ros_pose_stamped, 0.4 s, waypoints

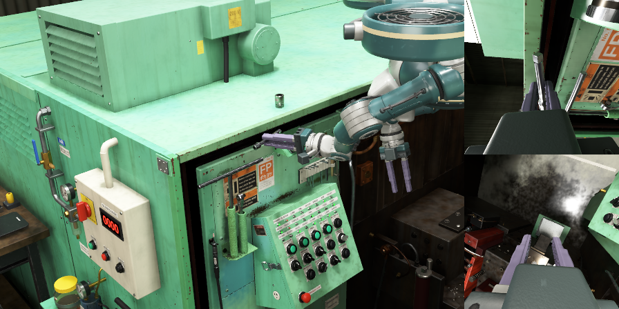R 70 -128 1327, -19 26 -95, 85 -44 -29, 34. L 471 -62 1525, 90 -44 -6, -14 -14 -98, 10. Camera 390 1493 2190, 11 -90 -41, -99 -9 -6
right_pose: {position: {x: 0.0701, y: -0.1281, z: 1.3267}, orientation: {x: -0.849, y: -0.502, z: 0.014, w: 0.163}}
right_gripper: {position: 0.0338}
left_pose: {position: {x: 0.4711, y: -0.0624, z: 1.5248}, orientation: {x: -0.441, y: 0.581, z: -0.611, w: 0.307}}
left_gripper: {position: 0.0103}

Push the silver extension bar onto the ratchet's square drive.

right_pose: {position: {x: 0.0700, y: -0.1279, z: 1.2252}, orientation: {x: -0.850, y: -0.501, z: 0.014, w: 0.163}}
left_pose: {position: {x: 0.4710, y: -0.0620, z: 1.4240}, orientation: {x: -0.441, y: 0.581, z: -0.611, w: 0.307}}
left_gripper: {position: 0.0000}
